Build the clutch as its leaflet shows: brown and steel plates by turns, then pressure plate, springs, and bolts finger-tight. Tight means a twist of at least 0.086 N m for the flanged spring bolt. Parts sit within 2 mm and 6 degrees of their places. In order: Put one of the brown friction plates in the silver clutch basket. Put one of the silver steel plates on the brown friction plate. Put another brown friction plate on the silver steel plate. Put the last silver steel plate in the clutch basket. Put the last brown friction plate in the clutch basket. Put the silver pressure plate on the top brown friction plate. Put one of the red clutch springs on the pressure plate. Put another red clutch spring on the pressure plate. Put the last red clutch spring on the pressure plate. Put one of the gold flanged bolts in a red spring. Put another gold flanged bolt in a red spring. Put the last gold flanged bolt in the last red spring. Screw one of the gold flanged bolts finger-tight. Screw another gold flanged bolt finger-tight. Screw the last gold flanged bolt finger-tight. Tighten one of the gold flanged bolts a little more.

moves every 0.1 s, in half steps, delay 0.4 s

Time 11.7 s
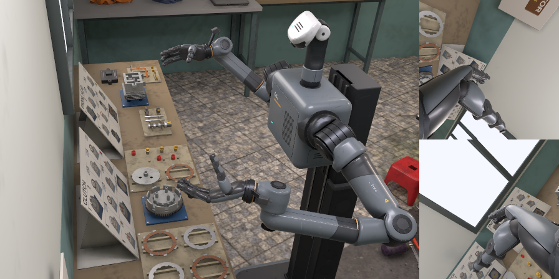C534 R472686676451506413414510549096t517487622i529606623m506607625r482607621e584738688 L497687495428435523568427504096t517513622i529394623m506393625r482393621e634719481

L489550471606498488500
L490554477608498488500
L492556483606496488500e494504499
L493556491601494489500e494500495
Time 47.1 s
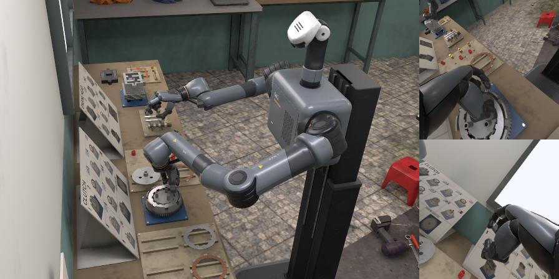C534 R451737650440576474431434470014t517526608i526567609m506544575r487540567e579721704 L478769576524595478502477403013t518474608i526433609m506456575r487460567e528706504

L484492497503468508500
L480498496505462513500
L476500496507460515500
L476502494507458515500
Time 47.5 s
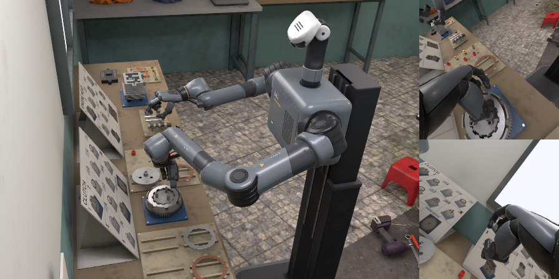C534 R451737650440576474431434470014t517526608i526567609m506544575r487540567e579721703 L477764576523595480507478403013t518474608i526433609m506456575r487460567e529703501

L478502494507456515500
L478502496507458515500
L478502496507458515500
L476502496507458515500
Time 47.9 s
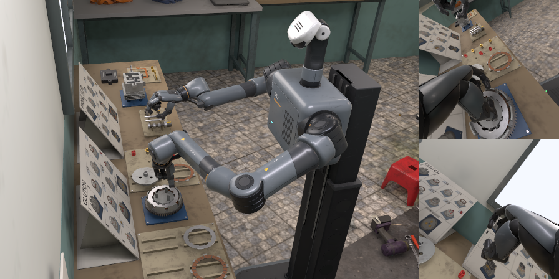C534 R451737650440576474431434470014t517526608i526567609m506544575r487540567e579721703 L473763576519598490535483408013t518474608i526433609m506456575r487460567e533704495

L476502496507458515500
L478502496507458515500
L480504496505458515500
L480504496505458515500e515536509
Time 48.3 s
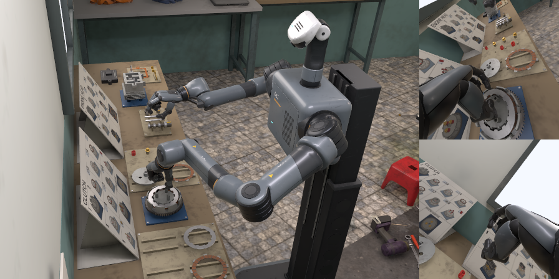C534 R451737650440576474431434470014t517526608i526567609m506544575r487540567e579721703 L467763575510599499565493424013t518474608i526433609m506456575r487460567e537708490

L482506498505464513500
L486510499503474510500
L490510499501482506500
L496508500502490504500
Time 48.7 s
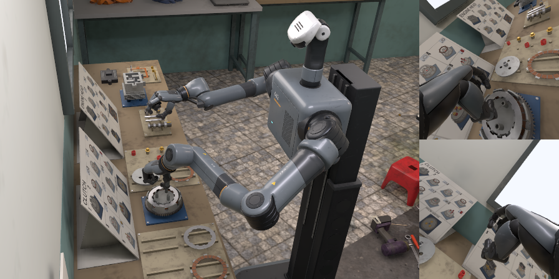C534 R451737650440576474431435470014t517526608i526567609m506544575r487540567e579721703 L462764574499600505586504448013t518474608i526433609m506456575r487460567e542715490

L498504498
hold
L500502500
hold
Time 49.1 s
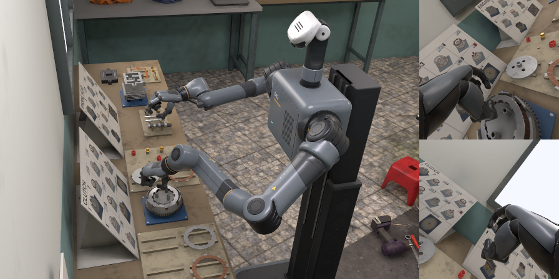C534 R451737650440576474430435470014t517526608i526567609m506544575r487540567e579721703 L459765574491599506594511467013t518474608i526433609m506456575r487460567e544721493

hold
L502502502498502496500
L502506502497504494500
L502512504495504493500
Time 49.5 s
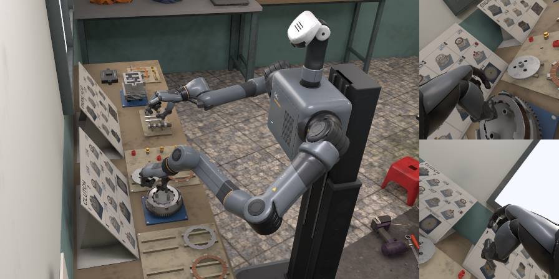C534 R451737650440576474431434470014t517526608i526567609m506544575r487540567e579721703 L458766574489599507594512470013t518474608i526433609m506456575r487460567e544722493

L502516504495504493500
L500518504497504494500
L500520502
L500516500
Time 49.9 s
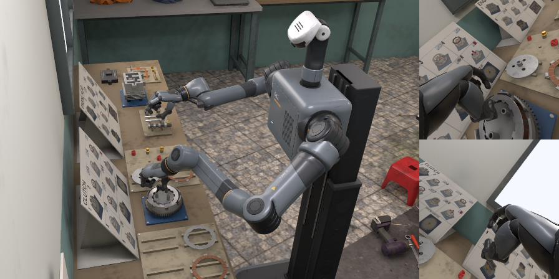C534 R451736650440576474431434470014t517526608i526567609m506544575r487540567e579721703 L458767574492600506594510468013t518474608i526433609m506456575r487460567e543721494

L500512498
L502508498
L502504500
hold
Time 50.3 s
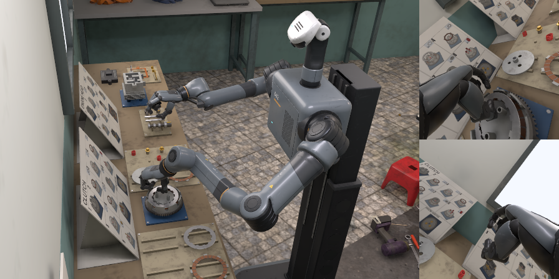C534 R451737650440576474430435470014t517526608i526567609m506544575r487540567e579721703 L459771575496600503594505466013t518474608i526433609m506456575r487460567e542721496

Lt500500499i500501500
Lt500497499i500504499m500500497r500500498
Lt500496499r500500497
L500500500i500504499m500500497r500500497
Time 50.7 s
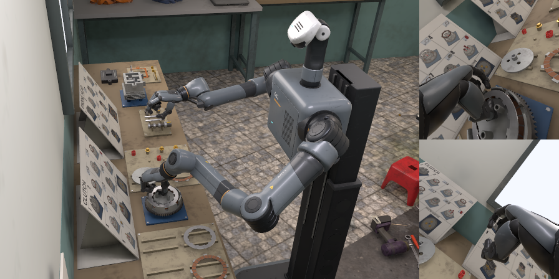C534 R451737650440576474431434470014t517526608i526567609m506544575r487540567e579721703 L459773575496600503594505466013t518474608i526433609m506456575r487460567e542722496

Lt500497499i500504498m500500497r500500497
Lm500500497r500500497
Li500504499m500500497r500500497
Li500505499m500500497r500500497
Lt500499500m500500497r500500497
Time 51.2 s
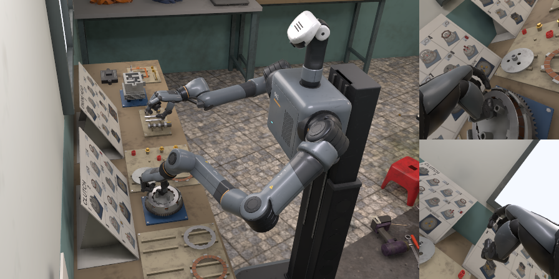C534 R451737650440576474430435470014t517526608i526567609m506544575r487540567e579721703 L458773575496600503594505466009t518471607i526434609m506456572r487460564e542722496

Lm500500497
Lm500500497r500499498
Lm500499498
Lm500499498r500499499
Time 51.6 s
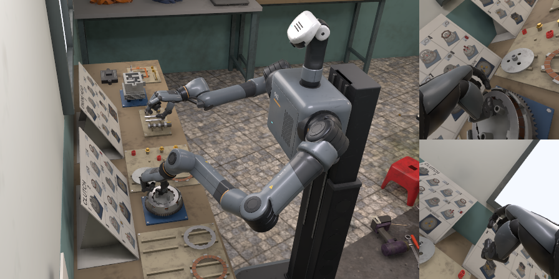C534 R451737651440576474430435470014t517526608i526567609m506544575r487540567e579721703 L458773575496600503594505466007t518469606i526435609m506456569r487460561e542722496

Lr500499499
Lr500499499
Lr500499499
hold
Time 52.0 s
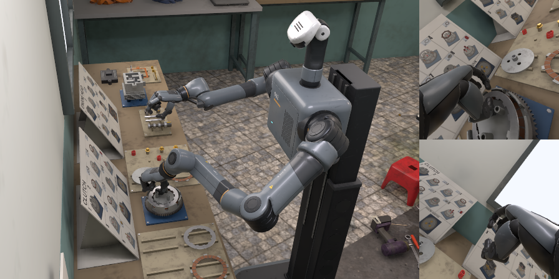C534 R451737651440576474430435470014t517526608i526567609m506544575r487540567e579721703 L458773575496600503594505466007t518469607i526435609m506456565r487459558e542722496

Lr500499500
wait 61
L502502498500498500500
L502502496500494500500
L503500494500492500500
L501500494500492500500
L500502496500494500500
L500500498t500498499i500503499
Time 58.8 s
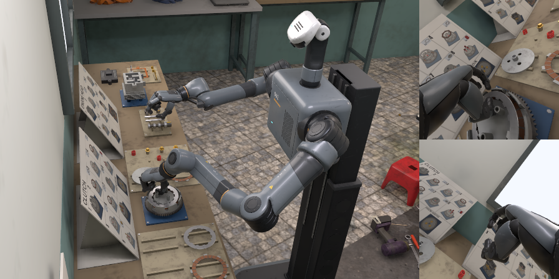C534 R451737650440576474430435470014t517526608i526567609m506544575r487540567e579721703 L458773575496600503594505467007t518469607i526435609m506455563r486457556e542722496

Lt500500501i500500501m500501512r500503510
Li500498501
L500500500i500500501m500500508
Lt500497499i500504499m500499499r500499500
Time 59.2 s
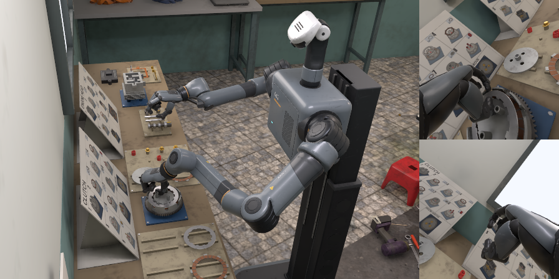C534 R451736650440576474431434470014t517526608i526567609m506544575r487540567e579721703 L458773574495600503596505472005t518468606i525439608m506455563r486457556e543723497

Lt500498500i500502500m500500501r500500501
Lt499496501i500500501
Lt500499500i500501500m500500501
Lt501497498i500503498m500500498r500500498
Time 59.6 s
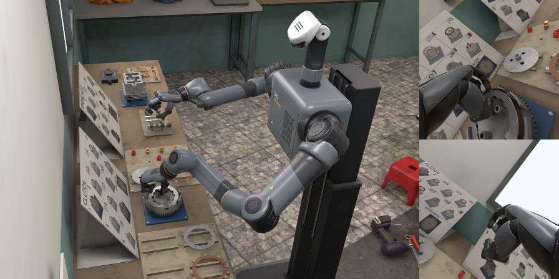C534 R451737650440576474431434470014t517526608i526567609m506544575r487540567e579721703 L458773574496600503596505472004t518468607i525439609m506456574r487460566e543723497

Lt501498498m500500497r500500497
L500500500m500500497r500500497
L502498500500502500500m500500497r500500497
L502496500i500503499m500500497r500500497
